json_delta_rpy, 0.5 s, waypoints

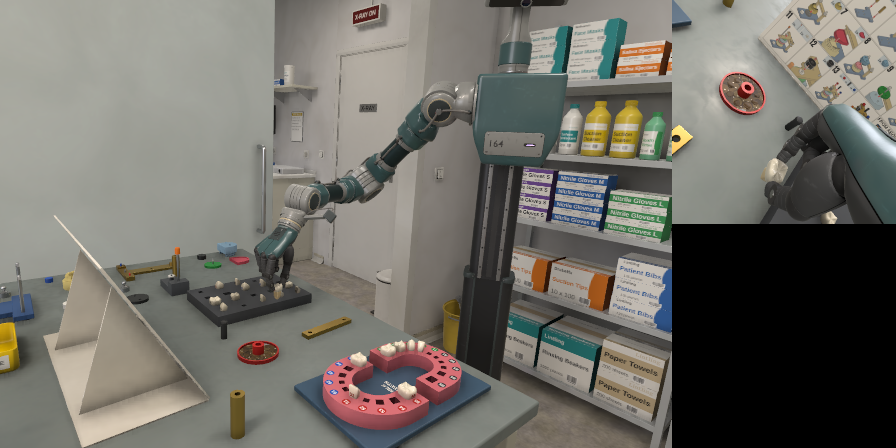R 398 -474 98, 1 -1 -100, 97 -23 1, 11, tips 15 28 124, 16 64 125, 6 44 64, -10 41 57, -21 40 52. Base. Camera 1257 -6 459, -92 -34 -21, -36 93 4

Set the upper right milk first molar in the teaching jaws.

{"arm": {"position": {"x": 90.3, "y": 129.2, "z": 6.3}, "rotation": {"roll": 0.5, "pitch": -0.5, "yaw": 23.0}, "grip": 0.00, "thumb": {"thumb_x": 0.9, "thumb_y": 8.5, "thumb_z": -1.9}, "index": {"index_x": 0.5, "index_y": -7.2, "index_z": -2.3}, "middle": {"middle_x": 0.0, "middle_y": 0.5, "middle_z": -1.2}, "ring": {"ring_x": -0.6, "ring_y": 1.7, "ring_z": -1.1}, "little": {"little_x": -0.4, "little_y": 1.8, "little_z": -0.6}}}
